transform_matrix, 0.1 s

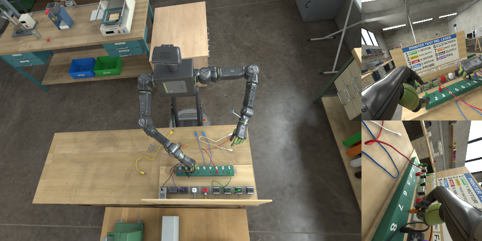R 658 100 93, 59 4 -81, 15 98 16, 0, tips 12 37 125, 25 53 127, 6 50 125, -10 43 56, -22 42 50. L 498 383 229, 43 -46 -78, -88 0 -48, 21, tips 15 -21 124, 15 -72 125, 6 -43 74, -10 -41 66, -22 -40 59. Base. Camera 938 236 1492, -44 -14 -89, -2 99 -15
right matrix: -0.791 0.155 0.592 0.658 0.217 0.975 0.035 0.100 -0.572 0.157 -0.805 0.093; gripper: 0.000; thumb: 0.012 0.037 0.125; index: 0.025 0.053 0.127; middle: 0.006 0.050 0.125; ring: -0.010 0.043 0.056; little: -0.022 0.042 0.050
left matrix: -0.218 -0.878 0.425 0.498 -0.890 0.001 -0.456 0.383 0.400 -0.478 -0.782 0.229; gripper: 0.021; thumb: 0.015 -0.021 0.124; index: 0.015 -0.072 0.125; middle: 0.006 -0.043 0.074; ring: -0.010 -0.041 0.066; little: -0.022 -0.040 0.059
base: 0.000 0.000 0.000

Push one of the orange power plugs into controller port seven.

right matrix: -0.791 0.155 0.592 0.657 0.217 0.976 0.034 0.100 -0.572 0.156 -0.805 0.092; thumb: 0.016 0.048 0.121; index: 0.022 0.044 0.124; middle: 0.006 0.047 0.123
left matrix: -0.219 -0.878 0.426 0.498 -0.890 0.001 -0.456 0.383 0.400 -0.479 -0.782 0.229; little: -0.021 -0.040 0.058
